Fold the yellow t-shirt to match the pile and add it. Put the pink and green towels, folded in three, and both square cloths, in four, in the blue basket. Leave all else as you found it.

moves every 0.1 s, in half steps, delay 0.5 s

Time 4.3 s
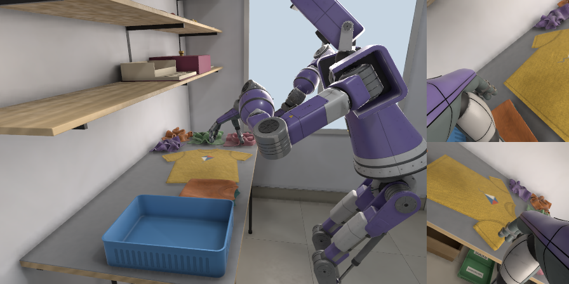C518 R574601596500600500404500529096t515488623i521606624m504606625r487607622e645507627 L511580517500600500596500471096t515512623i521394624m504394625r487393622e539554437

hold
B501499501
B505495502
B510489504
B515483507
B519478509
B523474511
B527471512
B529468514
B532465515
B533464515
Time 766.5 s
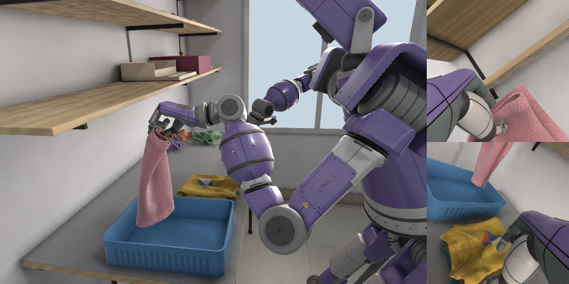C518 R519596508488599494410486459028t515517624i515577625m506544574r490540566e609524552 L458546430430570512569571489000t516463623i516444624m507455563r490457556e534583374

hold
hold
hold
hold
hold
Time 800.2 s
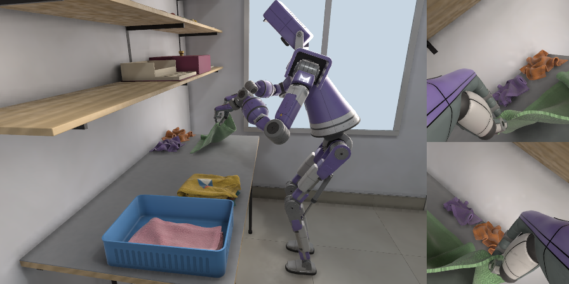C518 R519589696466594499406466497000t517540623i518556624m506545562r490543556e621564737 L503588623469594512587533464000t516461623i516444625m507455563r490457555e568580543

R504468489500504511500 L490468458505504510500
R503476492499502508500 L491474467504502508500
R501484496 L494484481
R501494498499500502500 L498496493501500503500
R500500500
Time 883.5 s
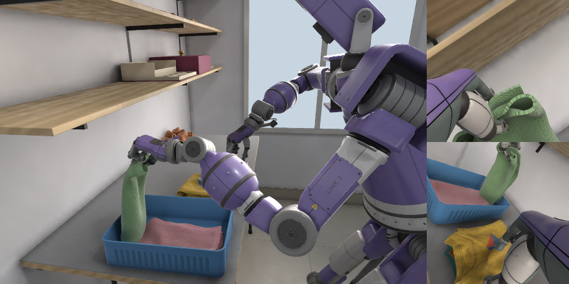C518 R519597504488599494411486457028t515517624i515576625m506543574r490540567e604526556 L440571439434571524567570476000t518463624i522445625m506455563r490457556e541587377

L528526493499500496500
L526526492498500495500
L526528492496500494500
L526530492498500495500
L530530494498500493500
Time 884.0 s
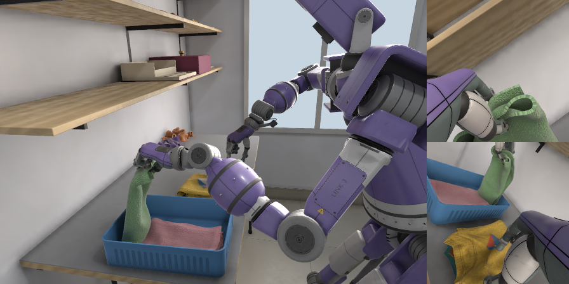C518 R519597504488599494411486457028t515517624i515576625m506543574r490540567e604526556 L445577437436573523569568475000t518463624i521446625m506455563r490457556e545589375

L530530494498500493500
L530530494498500493500
L531532492498500495500
L531532492498500495500
L532530492498500495500
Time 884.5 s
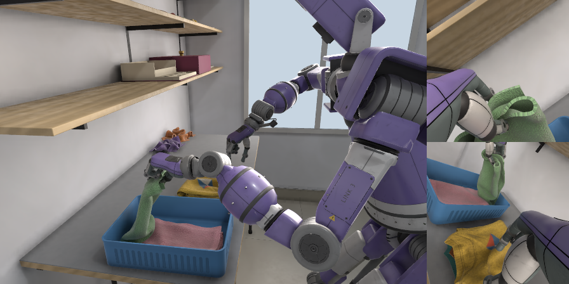C518 R519597504488599494411486457028t515517624i515576625m506543574r490540567e604526556 L453585435440577522572564474000t518464624i521446625m506455563r490457556e552592373

L532530492498500495500
L532532492
L532532492499500496500
L532532492498500495500e529504485
L534532493498500495500
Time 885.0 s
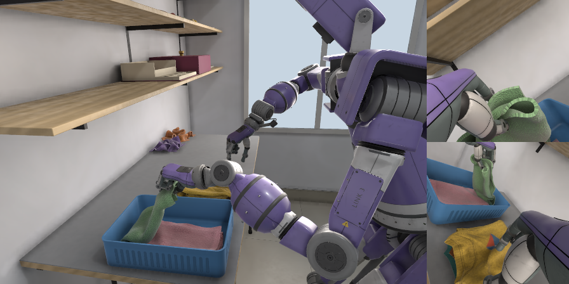C518 R519597504488599494411486457028t515517624i515576625m506543574r490540567e604526556 L461594433444580520576560473000t517464624i521446625m506455563r490457556e560595370

L532532492498500495500
L533532491498500495500
L532530492498500495500
L530528494499500496500
L527526495499500496500
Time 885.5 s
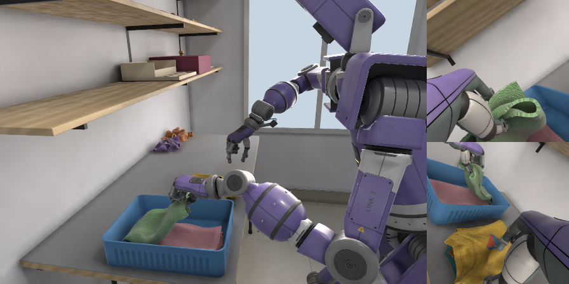C518 R519597504488599494411486457028t515517624i515576625m506543574r490540567e604526556 L470602431447583519578556472000t517464624i521446625m506455563r490457556e569597367

L526526492
L525524494499500497500
L523522495498500495500
L520520497
L520518497499500497500
